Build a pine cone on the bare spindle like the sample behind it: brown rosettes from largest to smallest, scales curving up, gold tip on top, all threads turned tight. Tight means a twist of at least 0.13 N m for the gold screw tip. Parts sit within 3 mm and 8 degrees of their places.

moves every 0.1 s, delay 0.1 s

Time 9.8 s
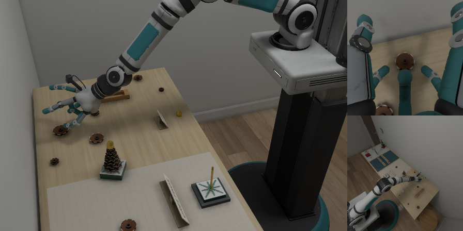C537 R405702521421561497547564561089t500406646i604467636m525535647r512483594l459487647e525593543

R500500501
R496507501
R491515502
R488520502
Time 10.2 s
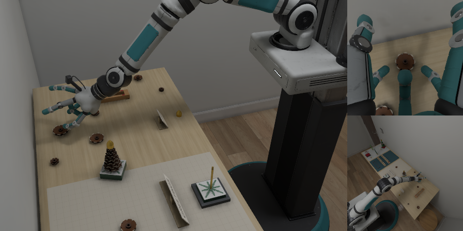C537 R403705521421561497547564561089t500406646i604467636m525535647r512483594l459487647e524597543

R487519501499500500500
R488518500
R490515501
R495508501
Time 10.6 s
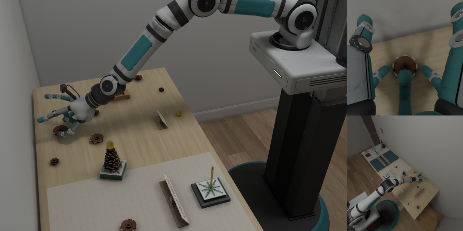C537 R397713521421561497547564560089t500406646i604467636m525535647r512483594l459487647e520608543

R499501501
hold
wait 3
Rm495493500l508502500
hold
